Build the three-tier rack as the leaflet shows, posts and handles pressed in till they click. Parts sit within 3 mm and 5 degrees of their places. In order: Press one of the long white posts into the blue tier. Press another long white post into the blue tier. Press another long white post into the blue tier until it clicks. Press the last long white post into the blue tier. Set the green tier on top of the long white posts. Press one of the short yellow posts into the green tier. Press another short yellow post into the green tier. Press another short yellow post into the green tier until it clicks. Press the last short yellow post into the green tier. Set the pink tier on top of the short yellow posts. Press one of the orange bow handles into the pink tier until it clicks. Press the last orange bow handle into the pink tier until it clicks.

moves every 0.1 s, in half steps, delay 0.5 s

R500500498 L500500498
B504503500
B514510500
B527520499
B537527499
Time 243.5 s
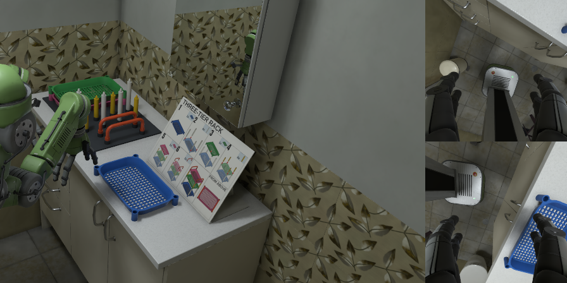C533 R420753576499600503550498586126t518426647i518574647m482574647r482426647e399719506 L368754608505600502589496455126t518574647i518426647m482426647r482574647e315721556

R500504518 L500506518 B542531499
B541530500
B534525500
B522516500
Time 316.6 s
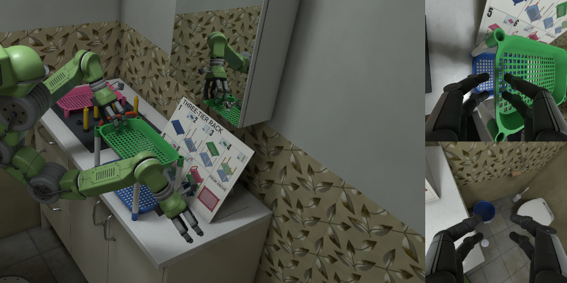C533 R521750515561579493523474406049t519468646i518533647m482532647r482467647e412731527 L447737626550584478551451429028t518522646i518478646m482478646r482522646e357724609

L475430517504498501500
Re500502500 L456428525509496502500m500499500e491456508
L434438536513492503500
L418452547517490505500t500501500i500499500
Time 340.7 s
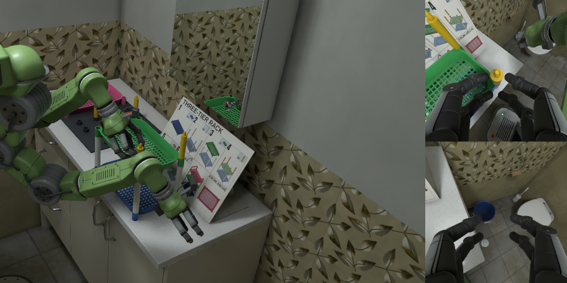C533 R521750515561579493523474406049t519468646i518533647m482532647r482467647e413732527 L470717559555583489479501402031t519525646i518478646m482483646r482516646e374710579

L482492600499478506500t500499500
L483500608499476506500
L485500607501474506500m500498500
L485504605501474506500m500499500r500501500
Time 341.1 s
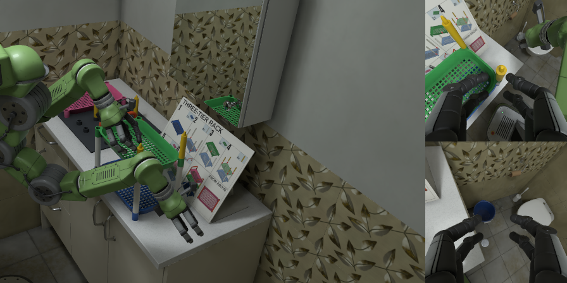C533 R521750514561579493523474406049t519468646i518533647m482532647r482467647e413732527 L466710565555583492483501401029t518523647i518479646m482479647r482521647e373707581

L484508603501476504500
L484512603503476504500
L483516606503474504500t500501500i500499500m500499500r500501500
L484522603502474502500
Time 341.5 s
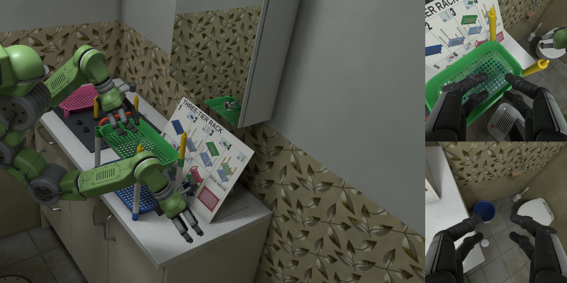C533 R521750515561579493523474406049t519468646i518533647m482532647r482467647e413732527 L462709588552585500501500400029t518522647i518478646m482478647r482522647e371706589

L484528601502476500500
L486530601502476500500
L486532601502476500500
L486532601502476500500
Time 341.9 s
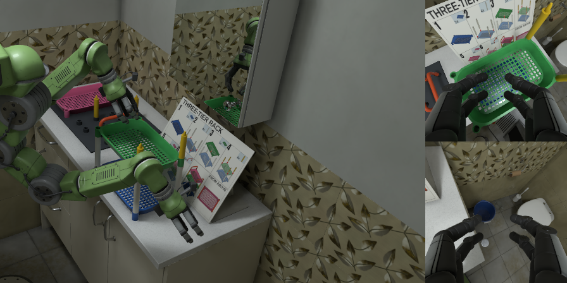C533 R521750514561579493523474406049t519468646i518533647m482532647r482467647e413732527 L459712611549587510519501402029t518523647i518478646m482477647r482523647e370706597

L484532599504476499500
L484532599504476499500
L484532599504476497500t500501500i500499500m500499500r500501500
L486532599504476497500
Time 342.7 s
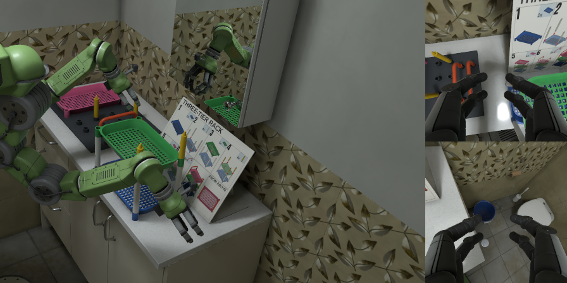C533 R521750515561579493523474406049t519468646i518533647m482532647r482467647e413732527 L454726657542586529554503416032t518524647i518476646m482476647r482524647e368713611

L486534599505478493500
L486532599505478493500
L486532599505478493500t500501500i500499500r500501500
L486532593507478493500
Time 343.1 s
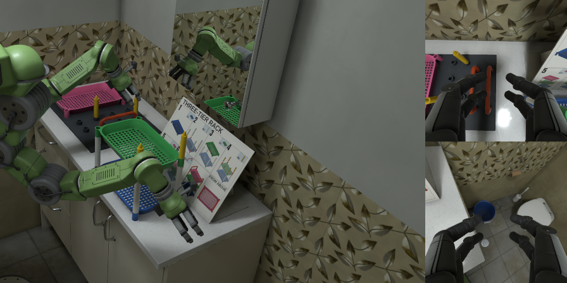C533 R521750515561579493523474406049t519468646i518533647m482532647r482467647e413732527 L451733677539585537566503425032t518524647i518476647m482476647r482524647e368715619

L489534584507482493500
L494532558505488495500
L498528531501494496500
L500518510502498498500
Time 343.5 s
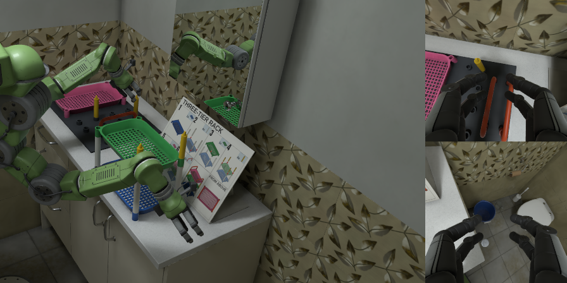C533 R521750515561579493523474406049t519468646i518533647m482532647r482467647e413732527 L449740699535582545577502437033t518524647i518476647m482476647r482524647e368715627

hold
hold
hold
hold
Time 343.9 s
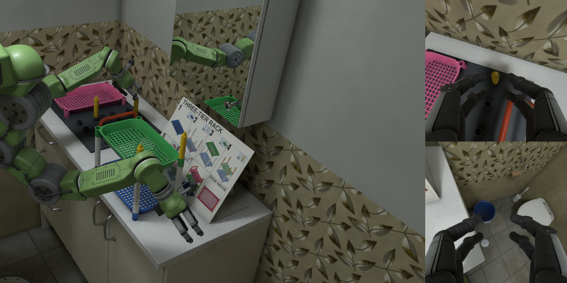C533 R521750515561579493523474406049t519468646i518533647m482532647r482467647e413732527 L448748712533580550583500445034t518525647i518475647m482476647r482525647e369714632

hold
L498514502t500499500r500499500
L501530504t500498500i500502500m500501500r500498500
L502544508t500493498i500510497m500510497r500490497
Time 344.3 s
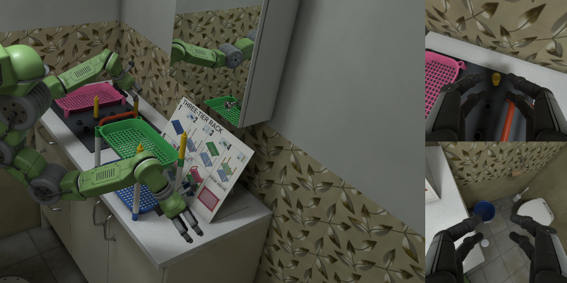C533 R521750514561579493523474406049t519468646i518533647m482532647r482467647e413732527 L448748712534579551583500445034t518525647i518475647m482476647r482525647e369715632

L502546508t500498500i500502500m500503500r500498500
L502542508t500496500i500504500m500504500r500496500
L501532506t500497501i500502501m500502501r500498501
L500516502500500498500m500504501r500496501
L498504498t500496500i500504500m500504500r500496500
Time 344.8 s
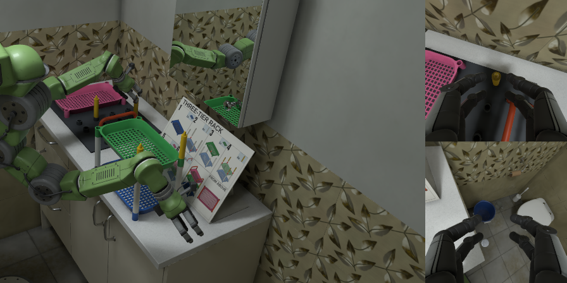C533 R521750515561579493523474406049t519468646i518533647m482532647r482467647e413732527 L448753713533579551583500445032t518524647i518476646m482476647r482524647e369715632

Lt500495500i500504500m500505500r500495500
Lt500495500i500504500m500505500r500494500
Lt500501500i500499500m500505500r500495500
Lm500505500r500495500
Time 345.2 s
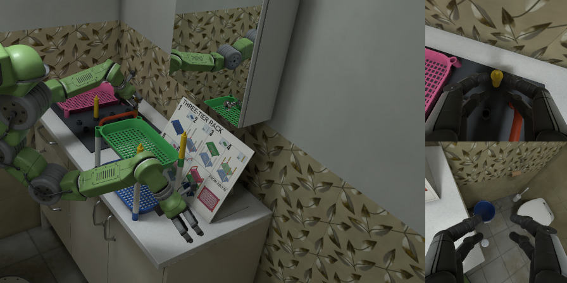C533 R521750515561579493523474406049t519468646i518533647m482532647r482467647e413732527 L449761715533579551583500445021t518518646i518481646m482482646r482518646e370716633

Lm500505500r500495500
Lm500505500r500495500
Lt500498499i500502499m500504499r500496499
Lt500480491i500527487m500525485r500475485
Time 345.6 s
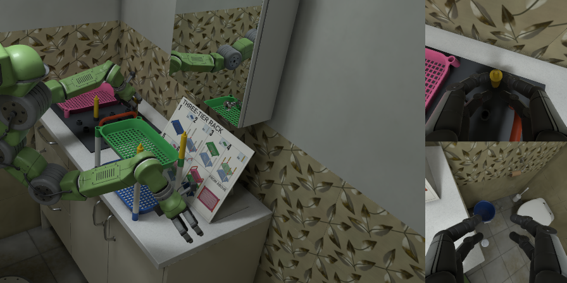C533 R521750514561579493523474406049t519468646i518533647m482532647r482467647e413732527 L449761715534579551583500445017t518515647i518483647m482487647r482513647e370716632

Lt500465479i500547468m500543464r500457464
Lt500458468i500554451m500550446r500450446
Lt500459469i500553452m500549448r500451448
Lt500460470i500553453m500549449r500451449
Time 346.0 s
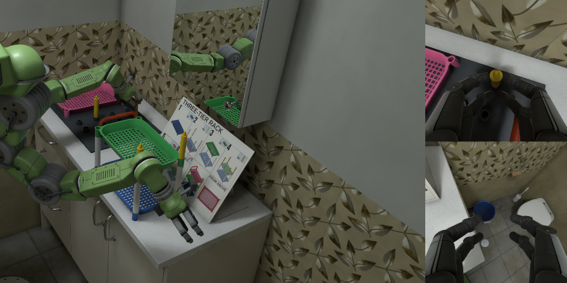C533 R521750515561579493523474406049t519468646i518533647m482532647r482467647e413732527 L449762715534579551583500445019t518517647i518482647m482493647r482507647e370716632

hold
Lt500461471
L498496498
L498482500
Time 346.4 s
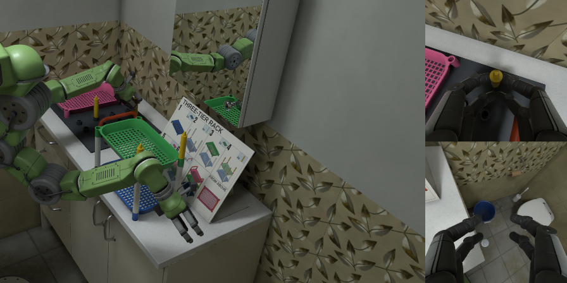C533 R521750515561579493523474406049t519468646i518533647m482532647r482467647e413732527 L449762715534579551583500445012t518513645i518485645m482496644r482504644e370716632

L498462498
L499440486500504500500
L499426467498508502500
L502418451498512502500
L506416438498514502500
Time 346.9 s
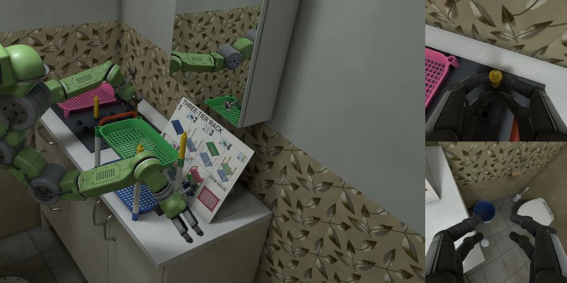C533 R521750515561579493523474406049t519468646i518533647m482532647r482467647e413732527 L449760715534579550583500445012t518513645i518485645m482496644r482504644e370716633

L506418431498516502500
L506416429496518501500
L506416429496518501500
L506416429498518502500
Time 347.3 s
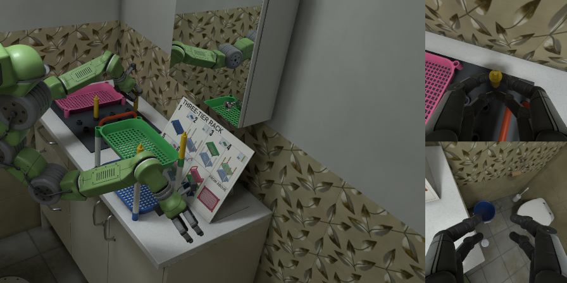C533 R521750515561579493523474406049t519468646i518533647m482532647r482467647e413732527 L450746709536580548580500440012t518513645i518485645m482496644r482504644e369714630

L506418429498518502500
L507420425498518500500
L508426421498520500500
L507434415498522500500
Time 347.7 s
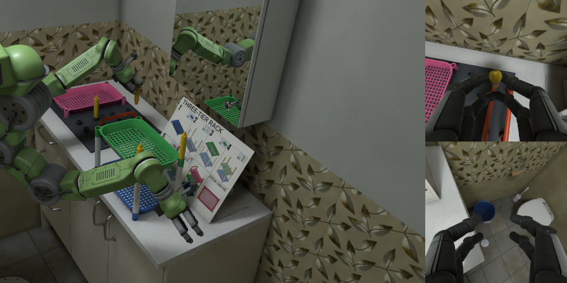C533 R521750514561579493523474406049t519468646i518533647m482532647r482467647e413732527 L452729694541581543572500431012t518513645i518485645m482496644r482504644e370711626

L508448409498524500500
L509462402500524500500
L509480396500526498500
L509494394500526498500
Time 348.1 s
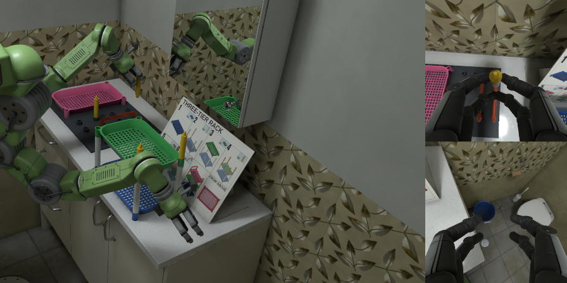C533 R521750515561579493523474406049t519468646i518533647m482532647r482467647e413732527 L454712678546581536562500422012t518513645i518485645m482496644r482504644e372706622

L510504400502524498500
L509508412502522498500
L504520442500516498500
L499528474
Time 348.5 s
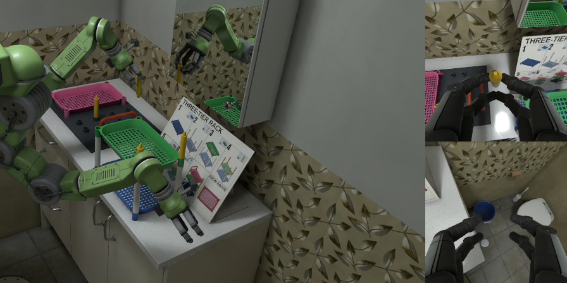C533 R521750515561579493523474406049t519468646i518533647m482532647r482467647e413732527 L457704657552581528547500412012t518513645i518485645m482496644r482504644e372704615

L497522495
L498506500
hold
hold
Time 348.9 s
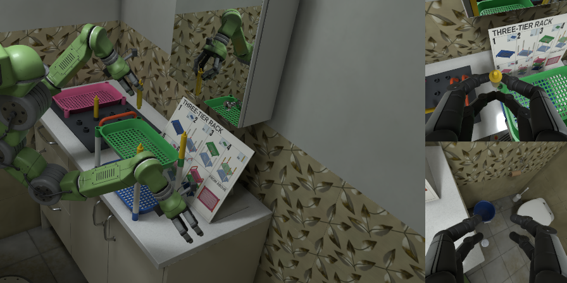C533 R521750514561579493523474406049t519468646i518533647m482532647r482467647e413732527 L459706639557580520533500406012t518513645i518485645m482496644r482504644e370708607

L497504496
L499510496502500502500t500461472i500554452
L502516498
L500518500
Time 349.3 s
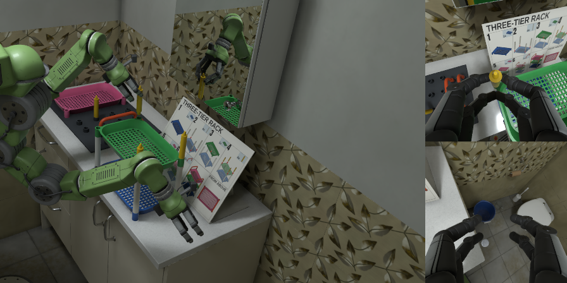C533 R521750515561579493523474406049t519468646i518533647m482532647r482467647e413732527 L460709638557580520533500406012t518513645i518485645m482496644r482504644e369710607

L498520500
L496522499
L496528499
L496530501
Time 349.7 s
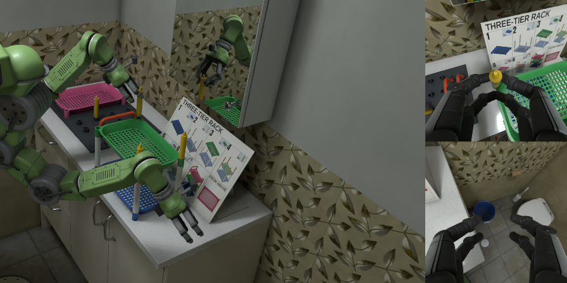C533 R521750514561579493523474406049t519468646i518533647m482532647r482467647e413732527 L460711637556580520533501406012t518513645i518485645m482496644r482504644e369711606

L496532499
L498540500
L500540500t499461470i500554453
hold
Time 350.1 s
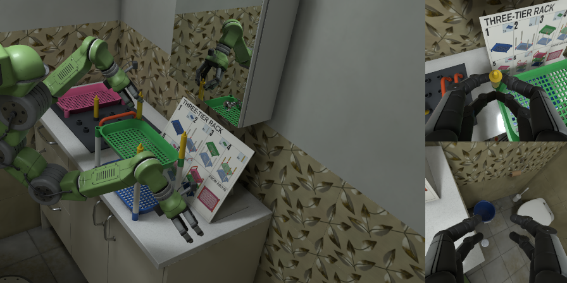C533 R521750515561579493523474406049t519468646i518533647m482532647r482467647e413732527 L460716637557580521533501406012t519513645i518485645m482496644r482504644e367714606

hold
hold
L498526502
L498516502t500469481i500546469m500541465r500458465
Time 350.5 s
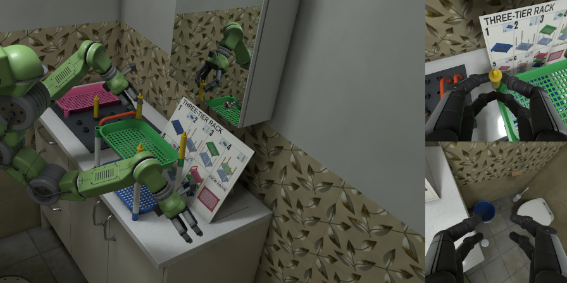C533 R521750514561579493523474406049t519468646i518533647m482532647r482467647e413732527 L460717637559578522533502406012t519512644i518484645m482496644r482504644e366716605

L498506502t500489495i500519493m500517491r500483491
L498498500t500501500i500500501m500500501r500500501
L498498500i500499500m500499500r500501500
Lt500500499i500499500m500499499r500501499
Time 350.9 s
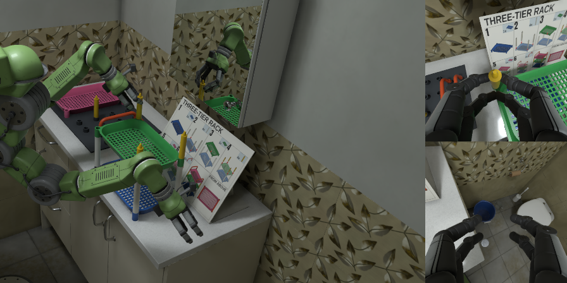C533 R521750514561579493523474406049t519468646i518533647m482532647r482467647e413732527 L460717637559578522533502406012t519512644i518484645m482496644r482504644e366716605

Lt500501500i500499500m500499499r500501499
Lt500505500i500495500m500494500r500506500
Lt500509501i500493500m500487501r500513501
L496496499t500507501m500487501r500512501
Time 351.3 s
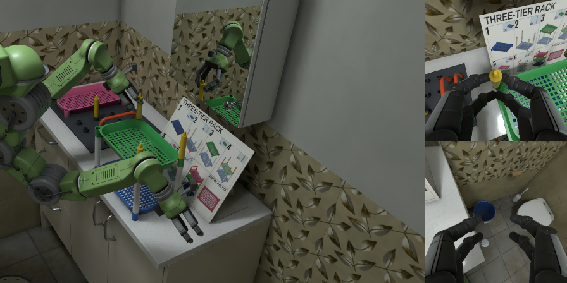C533 R521750515561579493523474406049t519468646i518533647m482532647r482467647e413732527 L460716637557580521533501406017t519515645i518482646m482494646r482507646e367714606

L489482496t500503502i500498501m500491501r500509501
L477470499t500499502i500502501
L459474517500494502500t500498501
L443490538498488502500t500499500m500498500r500502500
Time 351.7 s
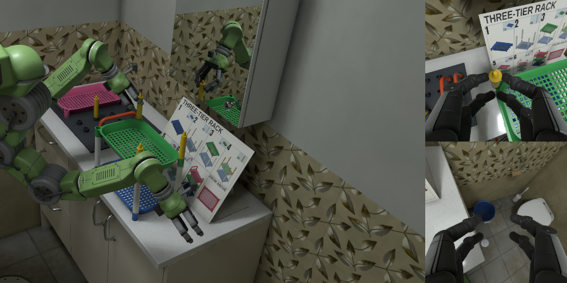C533 R521750514561579493523474406049t519468646i518533647m482532647r482467647e413732527 L460717637556580520533501406026t519520645i518478646m482488645r482513646e367714606

L434514558498484502500
L435532571498482502500t500501500i500499500m500498500
L436542576498480502500i500499500
L438544576500478502500t500501500r500501500
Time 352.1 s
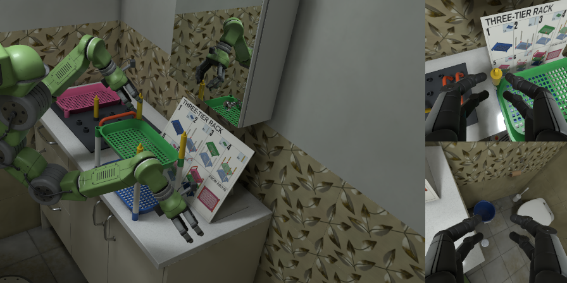C533 R521750514561579493523474406049t519468646i518533647m482532647r482467647e413732527 L456712638556580521534501406029t519522647i518477647m482479646r482521646e366713606

L438542574500478502500
L438540574500480500500t500501500i500499500m500499500r500501500
L436542574500480500500
L436544574502480500500t500501500r500501500
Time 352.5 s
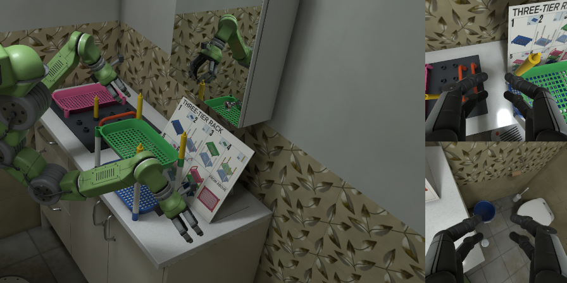C533 R521750515561579493523474406049t519468646i518533647m482532647r482467647e413732527 L442718653552581527546500411029t519522647i518477647m482477646r482523646e358717609

L436542574502480500500
L438542574502478500500i500499500m500499500
L438542576502478500500
L438544574502480500500t500501500r500501500
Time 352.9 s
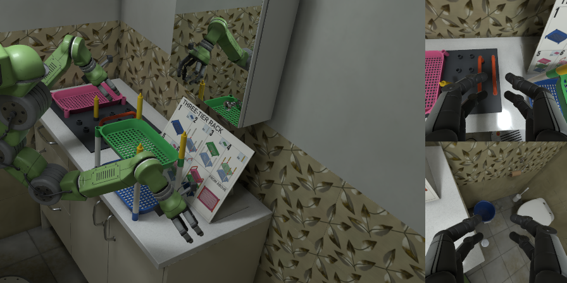C533 R521750514561579493523474406049t519468646i518533647m482532647r482467647e413732527 L429727669547582534559500419031t519523647i518476647m482476646r482524647e350723612

L441542571502480498500
L448540564502482498500
L468536543502488498500
L486532523
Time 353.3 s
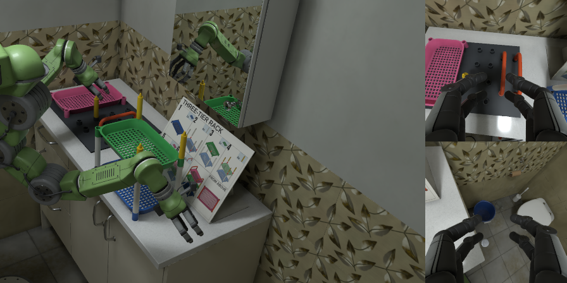C533 R521750515561579493523474406049t519468646i518533647m482532647r482467647e413732527 L416737685541581542571500429033t519524647i518475647m482476646r482524647e344728614

L496520509
hold
hold
hold
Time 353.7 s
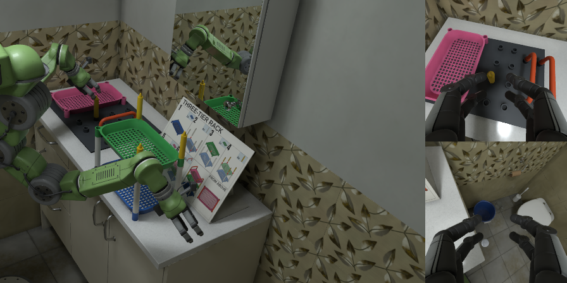C533 R521750515561579493523474406049t519468646i518533647m482532647r482467647e413732527 L406745699537580546578499438034t519525647i518475647m482475646r482525647e340731616

hold
L500514502r500499500
L503532505500498502500t500499500i500501500
L506546509t500493498i500510497m500509497r500491497
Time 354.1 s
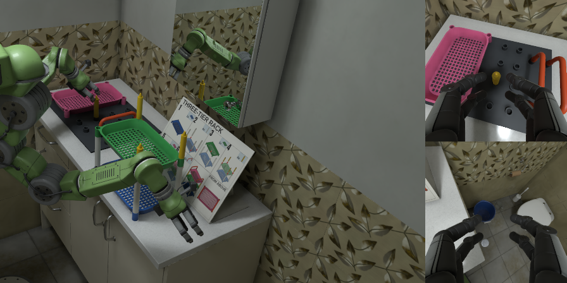C533 R521750515561579493523474406049t519468646i518533647m482532647r482467647e413732527 L406748700537580547579500438034t519525647i518475647m482475646r482525647e340732616

L506550509t500497500i500503500m500502500r500498500
L504544507t500496501i500504501m500503501r500496501
L503532504t500497501i500502501m500502501r500498501
L500518502t500495500i500505500m500504500r500496500
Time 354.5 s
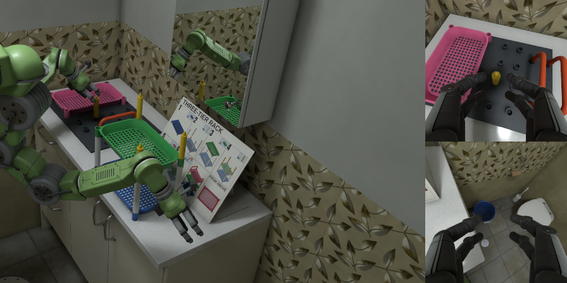C533 R521750515561579493523474406049t519468646i518533647m482532647r482467647e413732527 L406751701536580547579500439034t519525647i518475647m482475646r482525647e340732615

Lt500494500i500506500m500505500r500495500
Lt500494500i500505500m500504500r500495500
Lt500500499i500500499m500504500r500495500
Li500500499m500505500r500495500
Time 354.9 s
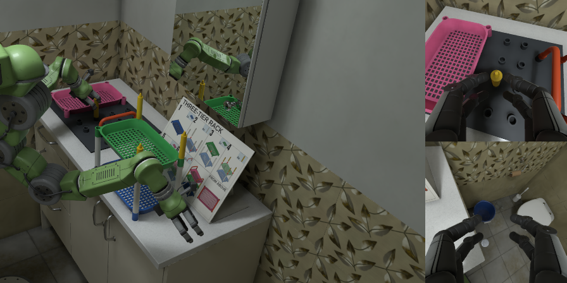C533 R521750515561579493523474406049t519468646i518533647m482532647r482467647e413732527 L408761703536580547579500439022t519519647i518481647m482480646r482520647e340735615

Lr500495500
Lm500505500r500495500
Lm500505500r500495500
Lt500501500m500505500r500495500
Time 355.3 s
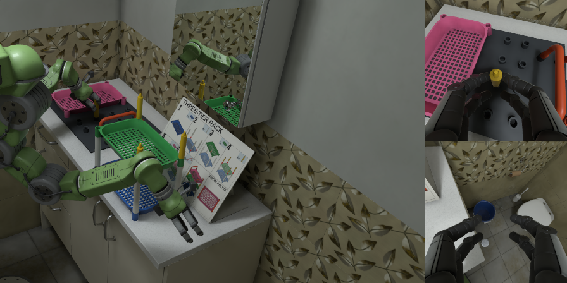C533 R521750515561579493523474406049t519468646i518533647m482532647r482467647e413732527 L408762703536580548579500439017t519516647i518483647m482485646r482514647e340735615

Lm500505500r500496500
Lt500493498i500512496m500510495r500489495
Lt500474487i500536480m500533477r500466476
Lt500461475i500550460m500548455r500452454
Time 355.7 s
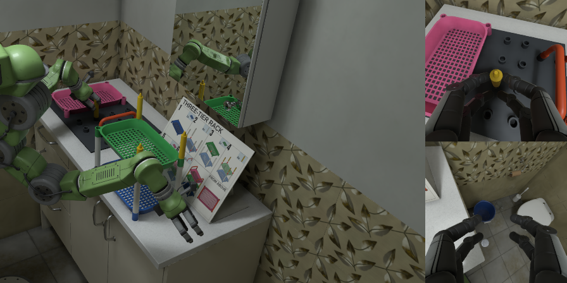C533 R521750515561579493523474406049t519468646i518533647m482532647r482467647e413732527 L408762703536580547579500439019t519517646i518482647m482490647r482508647e340735615

Lt500458469i500553451m500550447r500450445
Lm500549449r500450447
Lt499460470
L498496498t499461471
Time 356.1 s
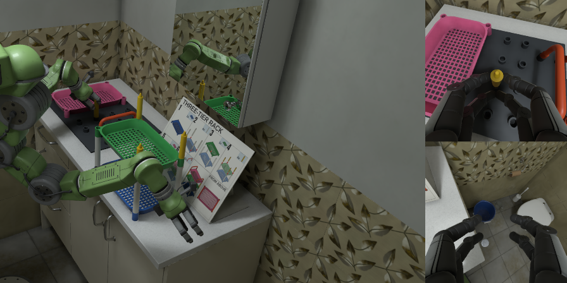C533 R521750515561579493523474406049t519468646i518533647m482532647r482467647e413732527 L408762703536580548579500439014t519516646i518486646m482494645r482505646e340735615

L498482498
L497466496
L501450484500504500500
L505442464500508500500
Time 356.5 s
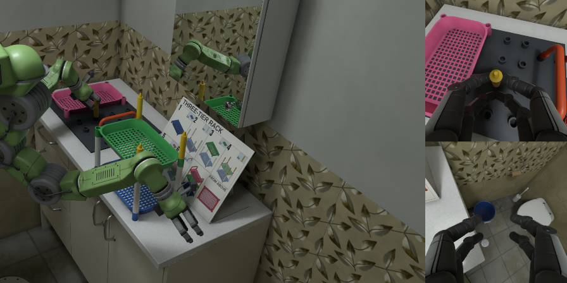C533 R521750515561579493523474406049t519468646i518533647m482532647r482467647e413732527 L408762703536580548579500439012t518513645i518485645m482496644r482504645e340735615

L510442439498514502500
L514448420496518503500
L517450413496520503500
L516450411498520502500
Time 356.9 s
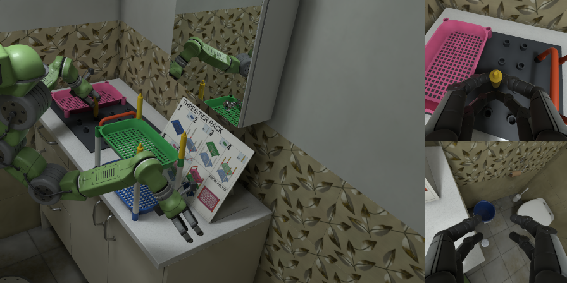C533 R521750515561579493523474406049t519468646i518533647m482532647r482467647e413732527 L408755701537580547579500438012t518513645i518485645m482496644r482504645e340733615

L516450411498520502500
L516452411496520503500
L517452413496520501500
L517452413498522500500
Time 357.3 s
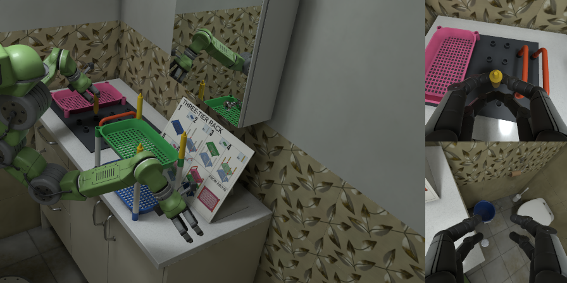C533 R521750515561579493523474406049t519468646i518533647m482532647r482467647e413732527 L411744686541581542571501429012t518513645i518485645m482496644r482504645e340731611

L516450411498522500500
L516450411498520500500
L516450411498520498500
L516452411500522498500
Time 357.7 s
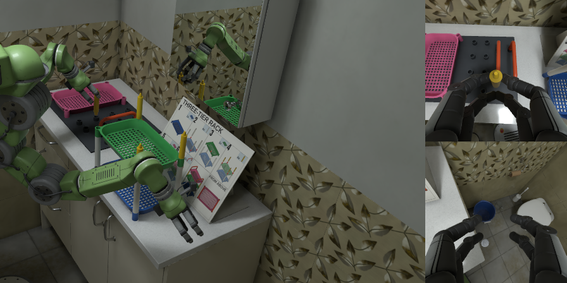C533 R521750515561579493523474406049t519468646i518533647m482532647r482467647e413732527 L415734667545582535560501420012t518513645i518485645m482496644r482504645e339728606

L514452411500522498500
L515450413500520498500
L514450411500520498500
L515452413500520498500
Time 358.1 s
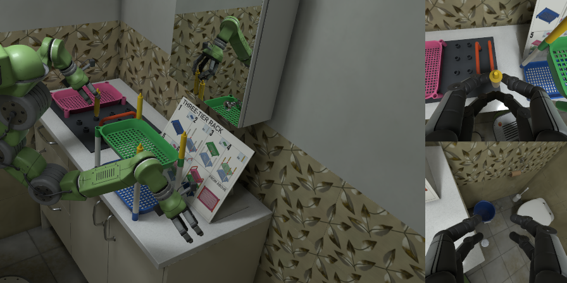C533 R521750515561579493523474406049t519468646i518533647m482532647r482467647e413732527 L419723648550582527547500412012t518513645i518485645m482496644r482504645e340724602

L514458418500520498500
L513468426501518496500
L508492449499512496500
L501514475500506498500
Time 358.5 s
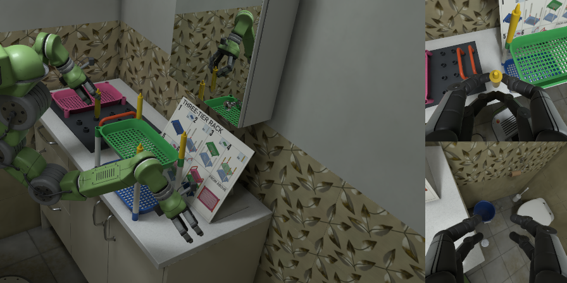C533 R521750515561579493523474406049t519468646i518533647m482532647r482467647e413732527 L423713629555581520534500406012t518513645i518485645m482496644r482504645e341719598

L498516492t501462472i499554450
hold
hold
hold
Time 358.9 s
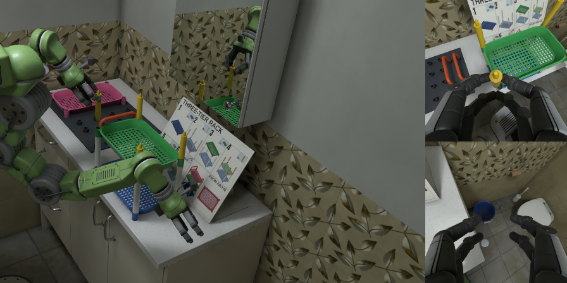C533 R521750514561579493523474406049t519468646i518533647m482532647r482467647e413732527 L427707614558580514522501402012t518513645i518485645m482496644r482504645e342716595

L496504499500500502500
L496512499502500502500
L496516499502500502500
L496518499502500502500
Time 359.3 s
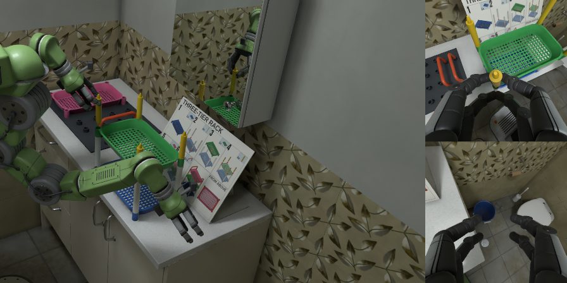C533 R521750515561579493523474406049t519468646i518533647m482532647r482467647e413732527 L427709613558580513521501402012t519513645i518485645m482496644r482504645e342718595

L496520501
Re500498500 L496522501e498520500
L498526498
L498528498
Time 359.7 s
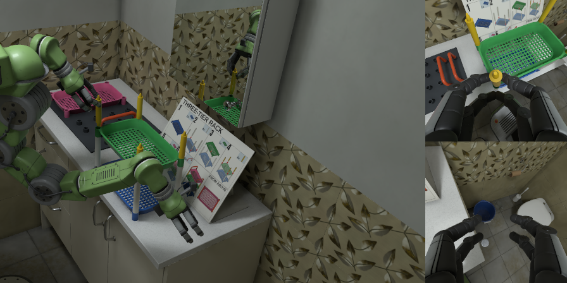C533 R521750514561579493523474406049t519468646i518533647m482532647r482467647e413732527 L427711612557581514521502402012t520513645i518485645m482496644r482504645e341719595

L496526501
L496534499
L498534500t498461472i500554452
hold
